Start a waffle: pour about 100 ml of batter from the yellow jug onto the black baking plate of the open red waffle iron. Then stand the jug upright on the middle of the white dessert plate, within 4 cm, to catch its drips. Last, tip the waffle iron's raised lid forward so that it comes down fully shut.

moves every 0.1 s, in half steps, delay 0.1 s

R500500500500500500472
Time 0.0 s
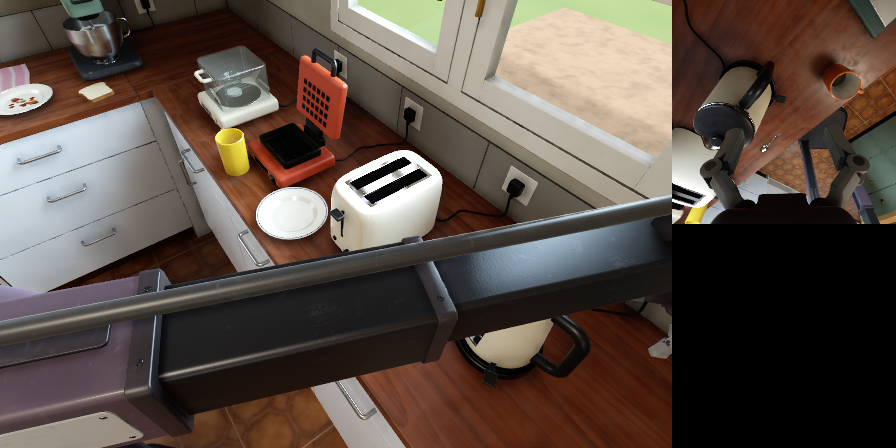C549 R607622309500600500483500401070e582573302

R495500503
R490500511
R479500523
R464500537500502500500
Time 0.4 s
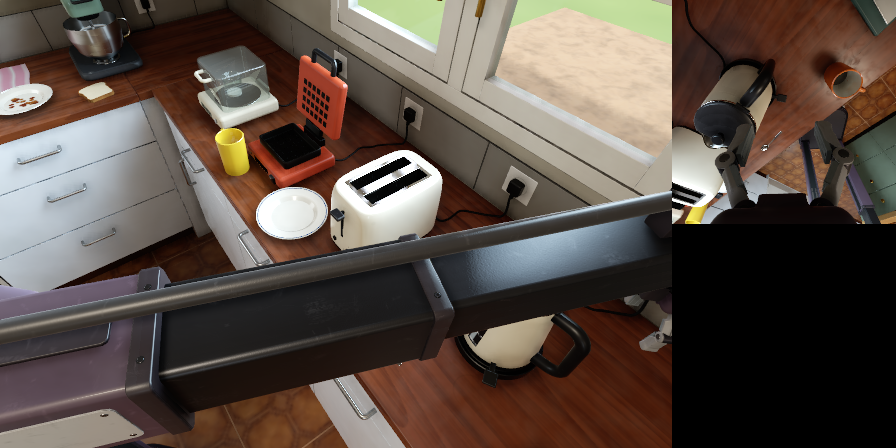C549 R605622310500600500483500401050e581573303

R450500552
R438500564500502500500
R431500571500502500500
R429500575500502500500
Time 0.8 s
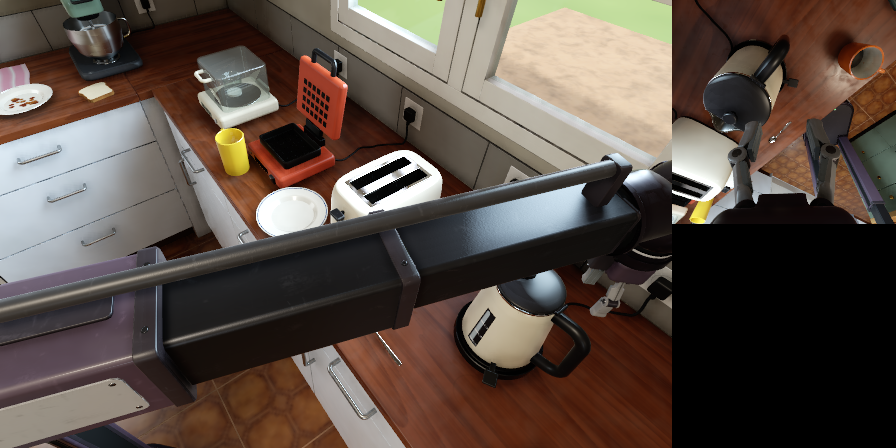C549 R595622321500600500482500402042e571573313

R427500574500504500500
R427500574
R427500576502502500500
R428500577502502500500
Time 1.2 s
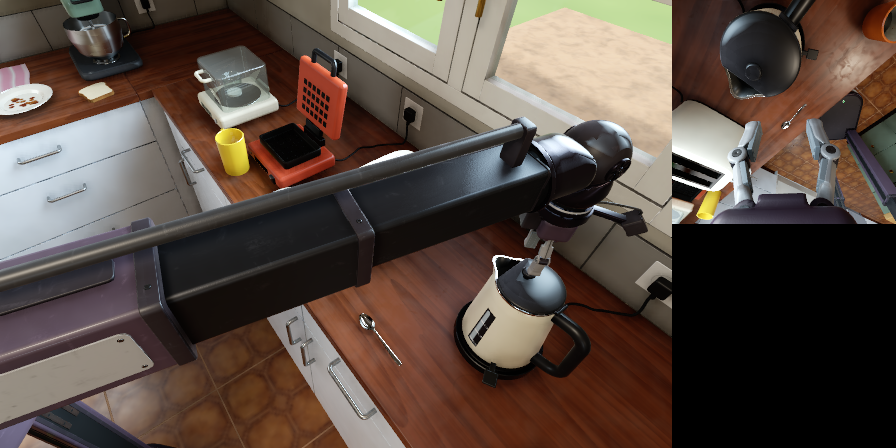C549 R577622340500600500479500402042e555573327

R429500575500504500500
R429500575
R427500576502502502500
R427500576502502502500
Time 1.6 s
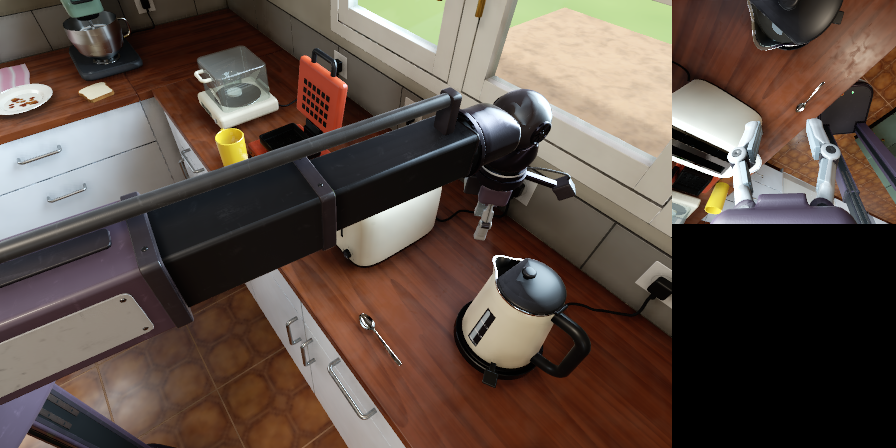C549 R561622357500600500477500403042e540573342

R429500575500502500500
R429500575500504500500
R429500575
R429500575502502500500
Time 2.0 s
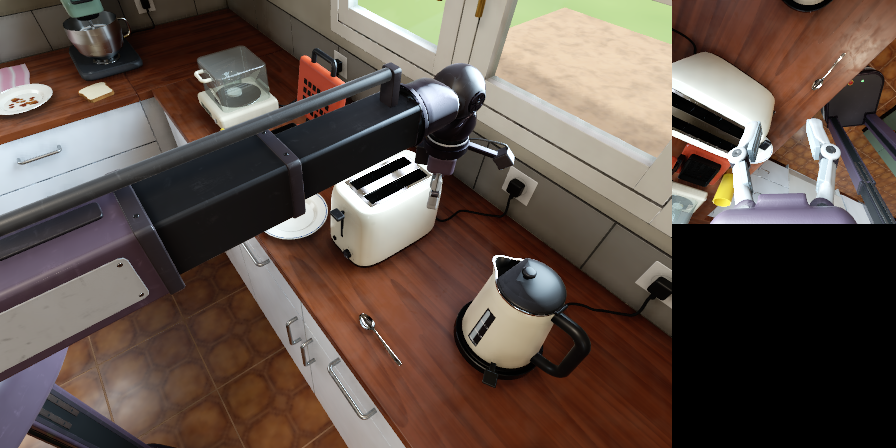C549 R544622374500600500475500403042e526573356

R429500575502502500500
R427500574500502500500
R429500575500504502500
R429500575
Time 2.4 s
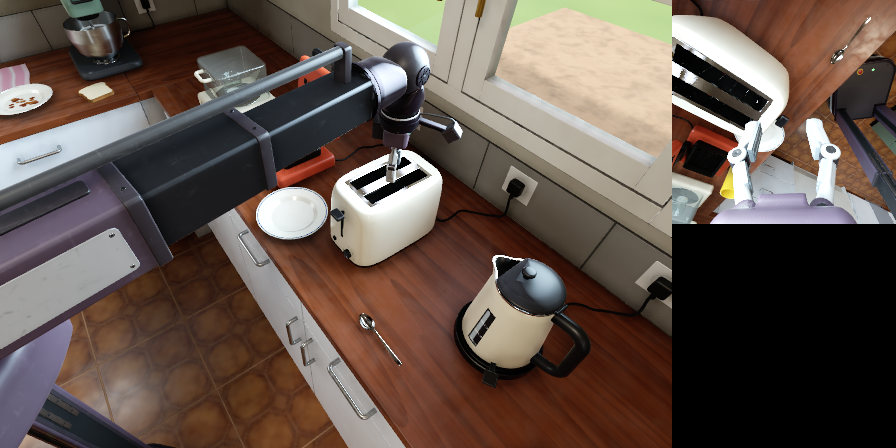C549 R528622391500600500473500404042e511573371

R429500575502502500500
R429500575502502500500
R429500575500502500500
R429500575500502500500
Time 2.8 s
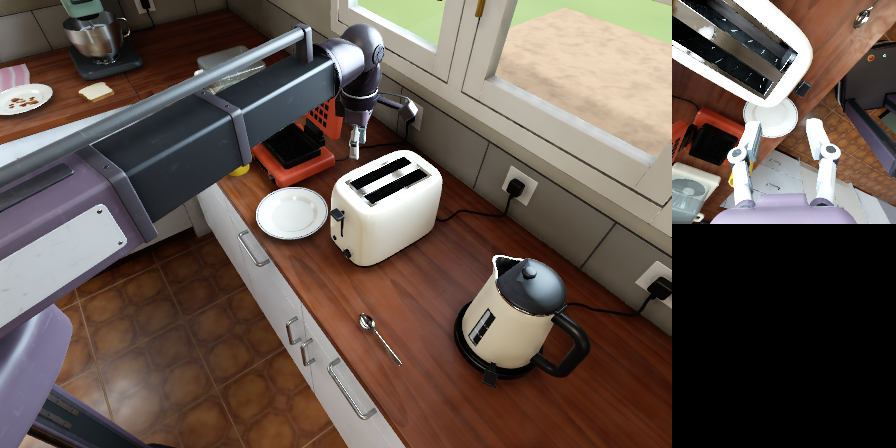C549 R512622407500600500471500404042e498573385

R427500576502504500500
R428500577
R428500577500502502500
R429500575500502502500
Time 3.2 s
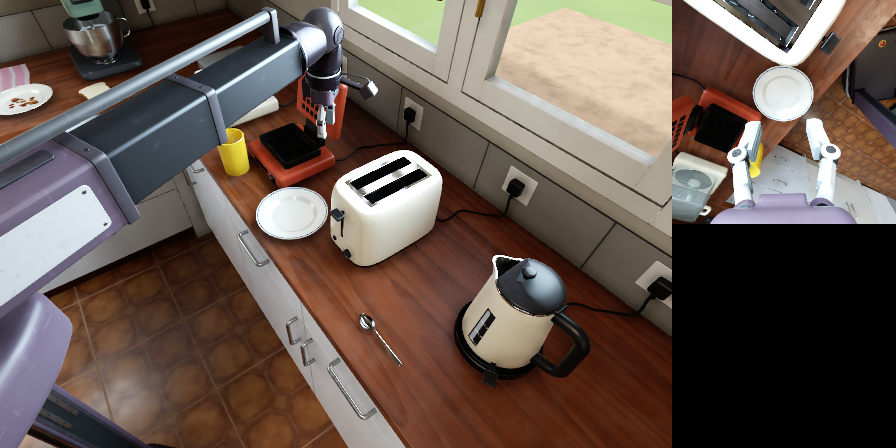C549 R495622425500600500469500405042e484573400

R429500575500504500500
R427500574
R427500574502502500500
R428500577
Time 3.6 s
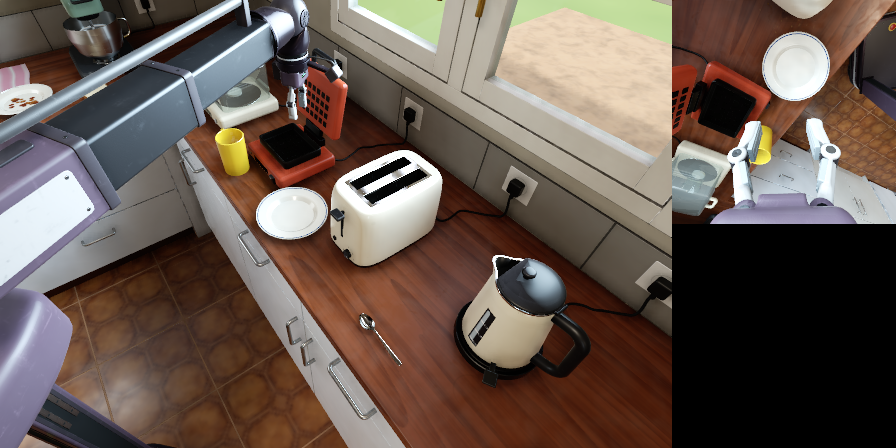C549 R479622441500600500467500406042e470573416

R428500577500502502500
R429500575500504502500
R429500575
R427500576502502500500
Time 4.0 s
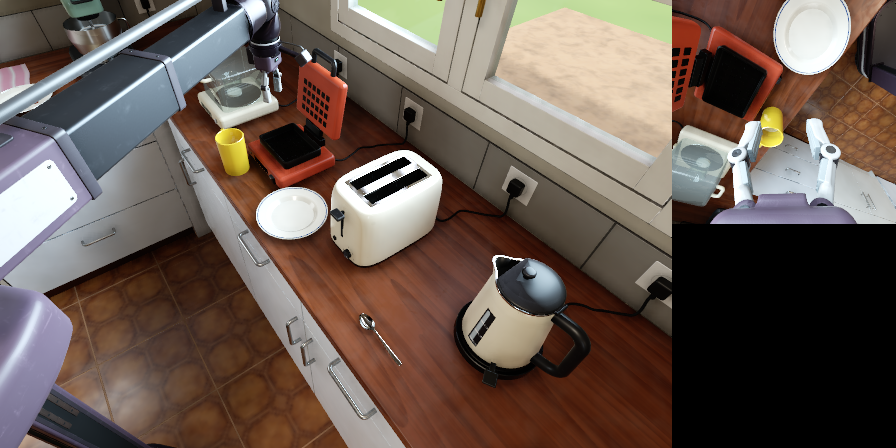C549 R463622458500600500465500406042e457573432

R429500575
R429500575500504500500
R429500575
R429500573500502500500
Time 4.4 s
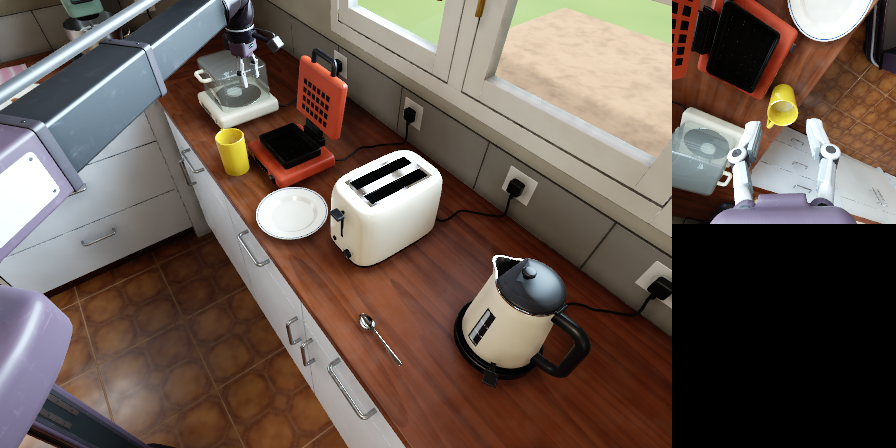C549 R446622475500600500463500407042e442573448

R436500568502502500500
R445500559502502502500
R455500548500502502500
R464500537500502500500
